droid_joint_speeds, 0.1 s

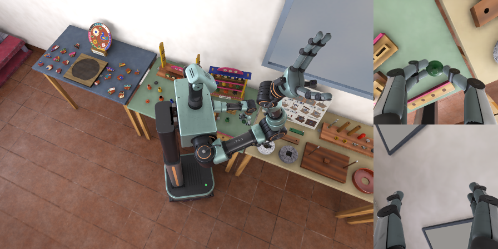R joints 103 -10 102 -35 -41 -76, 321 -260 2088, 22 -31 93, 15 95 28, 126, tips 0 -75 146, 12 74 147, -12 74 147. L joints 10 -5 74 -5 -84 115, 468 199 864, 0 0 -100, 40 -92 0, 28, tips 0 23 146, 12 -22 147, -12 -23 147. Torso joints 922. Base. Camera -34 -596 2553, 3 44 -90, 99 -12 -3

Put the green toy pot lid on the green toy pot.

[0.00, 0.00, 0.00, 0.00, 0.00, 0.00, 0.00, 0.000, 0.000, 0.000, 0.000, 0.000, 0.000, 0.000, 0.000, 0.000, -0.11, 0.04, 0.57, 0.04, -0.43, 0.05, 0.89, 0.000, 0.000, 0.000, 0.000, 0.000, 0.000, 0.000, 0.000, 0.000, 0.000, 0.000, 0.000, 0.00]
